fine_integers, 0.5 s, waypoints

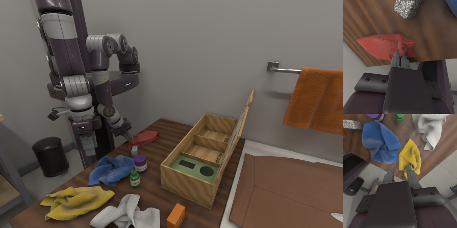R 333 -319 191, 0 0 -100, 71 -70 0, 36. L 230 -37 42, 14 42 -89, -61 -68 -41, 7. Base. Camera 813 -585 532, -46 79 -41, 87 50 -1
33319,-31876,19067,-28955,-12149,-44,3632,22969,-3705,4249,-25194,9112,213,748,0,0,0

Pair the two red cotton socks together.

33324,-31869,19067,-28960,-12152,-42,3632,23378,-4202,4309,-25536,7671,71,491,2,13,2
